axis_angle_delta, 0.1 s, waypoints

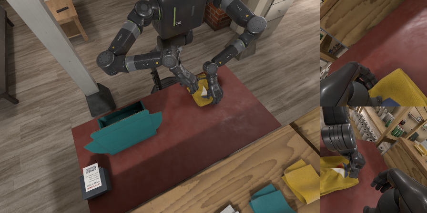R 403 -157 192, -1 1 -100, 76 65 0, 47, tips 16 16 124, 21 78 125, 4 78 126, -13 78 122, -28 80 109. L 465 -1 18, 0 0 -100, -100 0 0, 25, tips 14 -25 125, 21 -66 126, 4 -63 125, -12 -61 122, -28 -65 109. Base. Camera 826 -492 932, -45 17 -88, 44 90 -5

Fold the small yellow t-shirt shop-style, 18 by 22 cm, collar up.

right position: 0.0 0.0 0.0; rotation: -0.99 -0.13 0.01 0.1; gripper: 4.7; thumb: 0.0 0.0 0.0; index: -0.1 0.0 -0.1; ring: 0.0 0.0 0.0; little: 0.1 0.0 0.0
left position: 0.0 0.0 -0.1; rotation: 0.17 -0.95 0.27 0.1; gripper: 1.4; thumb: 0.1 -0.7 0.0; index: 0.0 0.7 0.0; middle: 0.0 0.5 0.0; ring: 0.0 0.6 0.0; little: 0.0 0.5 0.0
base: 0.0 -0.1 0.0
